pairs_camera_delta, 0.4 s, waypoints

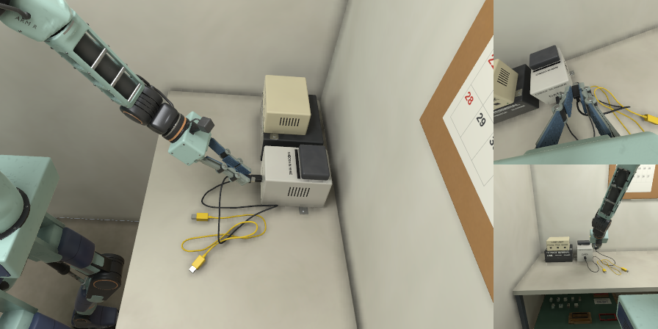R -13 21 926, 72 52 46, -12 75 -65, 17. Base. Camera 1720, 7 -65 -76

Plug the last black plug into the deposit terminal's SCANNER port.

position x=-34 y=-71 z=+120 rotation rx=+0.3 ry=-3.0 rz=-2.9 grip=-17
